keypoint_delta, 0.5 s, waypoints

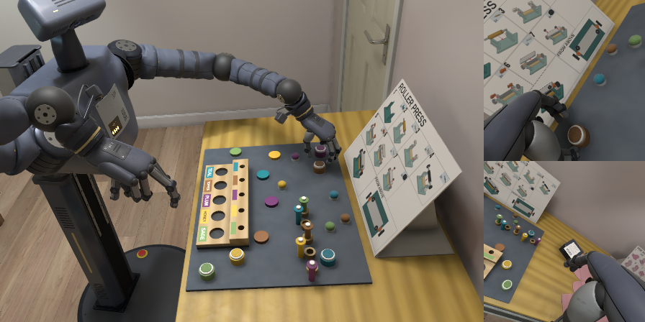R -226 509 571, 0 100 0, 99 0 -17, 96, tips 15 -12 123, 23 106 124, 6 106 125, -10 40 66, -21 39 59. L 169 785 1012, 0 100 0, -88 0 48, 47, tips 15 -16 124, 24 -78 125, 6 -78 125, -10 -40 66, -22 -39 60. Base. Camera 848, -5 61 79, 100 9 0

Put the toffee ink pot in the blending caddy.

R500500500t500500500i499500500m500500500r500500500l501500500 L499529499495500503503500498t500500500i500500500m500500500r500500500l500500500 B500500500
